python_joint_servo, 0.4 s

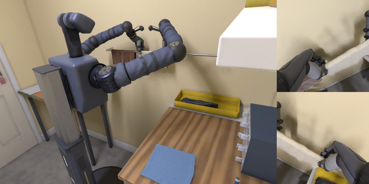R joints 110 41 -87 86 88 -73 38, 626 -164 489, -3 11 -99, 98 21 0, 9, tips 15 30 126, 22 55 127, 3 53 127, -13 54 122, -27 57 110. L joints 106 20 -78 90 69 -96 80, 586 28 490, 2 -11 -99, -98 -20 0, 9, tips 15 -31 125, 22 -56 127, 3 -53 128, -13 -56 122, -27 -59 109. Torso joints 756. Base. Camera -352 -820 768, 64 63 -44, 67 -74 -8
right.servo_j([1.927, 0.718, -1.525, 1.504, 1.535, -1.277, 0.661])
right.gripper.move(0.009)
right.move_thumb(0.015, 0.030, 0.126)
right.move_index(0.022, 0.055, 0.127)
right.move_middle(0.003, 0.053, 0.127)
right.move_ring(-0.013, 0.054, 0.122)
right.move_little(-0.027, 0.057, 0.110)
left.servo_j([1.849, 0.356, -1.359, 1.577, 1.206, -1.673, 1.404])
left.gripper.move(0.009)
left.move_thumb(0.015, -0.031, 0.125)
left.move_index(0.022, -0.056, 0.127)
left.move_middle(0.003, -0.053, 0.128)
left.move_ring(-0.013, -0.056, 0.122)
left.move_little(-0.027, -0.059, 0.109)
torso.move(0.756)
base.move(0.000, 0.000, 0.000)

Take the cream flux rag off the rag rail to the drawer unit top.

right.servo_j([1.942, 0.720, -1.515, 1.506, 1.542, -1.295, 0.662])
right.gripper.move(0.000)
right.move_thumb(0.017, 0.054, 0.119)
right.move_index(0.020, 0.042, 0.122)
right.move_middle(0.004, 0.048, 0.123)
right.move_ring(-0.012, 0.052, 0.121)
left.servo_j([1.865, 0.352, -1.348, 1.575, 1.215, -1.688, 1.403])
left.gripper.move(0.000)
left.move_thumb(0.016, -0.053, 0.118)
left.move_index(0.020, -0.044, 0.122)
left.move_middle(0.004, -0.048, 0.123)
left.move_ring(-0.012, -0.054, 0.121)
left.move_little(-0.027, -0.057, 0.109)
